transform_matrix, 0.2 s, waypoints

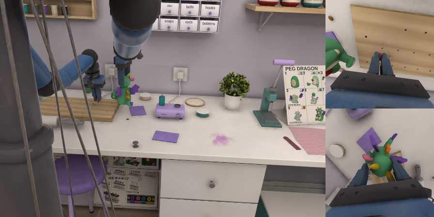R 666 53 183, 0 0 -100, -100 -1 0, 66. L 636 189 79, 17 -3 -99, -13 99 -6, 10. Base. Camera -530 -437 626, 88 21 -42, 25 -97 4
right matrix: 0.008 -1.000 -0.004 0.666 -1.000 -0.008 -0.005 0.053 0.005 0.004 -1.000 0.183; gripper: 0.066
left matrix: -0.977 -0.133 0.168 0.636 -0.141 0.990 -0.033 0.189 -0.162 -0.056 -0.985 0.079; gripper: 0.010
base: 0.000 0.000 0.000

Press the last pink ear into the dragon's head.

right matrix: 0.008 -1.000 -0.003 0.665 -1.000 -0.008 -0.004 0.054 0.004 0.003 -1.000 0.185; gripper: 0.026
left matrix: -0.964 0.071 0.257 0.633 0.018 0.979 -0.204 0.181 -0.266 -0.192 -0.945 0.096; gripper: 0.000
base: 0.000 0.000 -0.001
